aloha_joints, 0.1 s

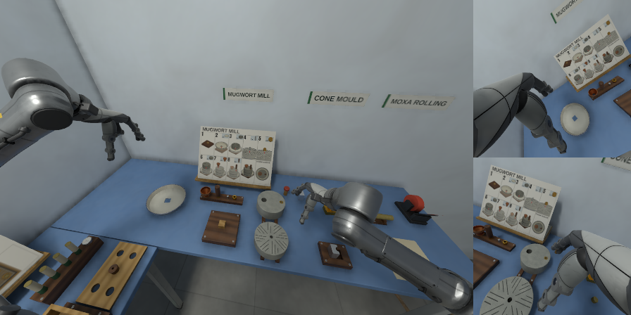R joints 27 49 -39 137 30 -80 75, 548 -152 222, 3 34 -94, 100 0 3, 104, tips 9 -10 133, 26 112 135, 7 113 135, -11 43 71. L joints 21 81 11 130 78 -93 43, 515 438 444, 0 0 -100, -100 1 0, 104, tips 9 9 133, 26 -112 135, 6 -112 135, -11 -43 71. Torso joints 782. Base. Camera 140 15 716, 80 13 -59, 16 -99 0
[0.365, 1.412, 0.196, 2.275, 1.354, -1.619, 0.754, 1.00, 0.009, 0.009, 0.133, 0.026, -0.112, 0.135, 0.006, -0.112, 0.135, -0.011, -0.043, 0.071, 0.479, 0.856, -0.674, 2.388, 0.521, -1.396, 1.316, 1.00, 0.009, -0.010, 0.133, 0.026, 0.112, 0.135, 0.007, 0.113, 0.135, -0.011, 0.043, 0.071, 0.782, 0.000, 0.000, 0.000]

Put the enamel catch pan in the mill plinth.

[0.370, 1.377, 0.119, 2.242, 1.299, -1.573, 0.708, 0.86, 0.010, 0.000, 0.134, 0.026, -0.104, 0.136, 0.006, -0.104, 0.135, -0.011, -0.043, 0.071, 0.441, 0.854, -0.667, 2.391, 0.501, -1.359, 1.315, 1.00, 0.009, -0.010, 0.133, 0.026, 0.112, 0.135, 0.007, 0.113, 0.135, -0.012, 0.043, 0.072, 0.782, 0.000, 0.000, 0.000]
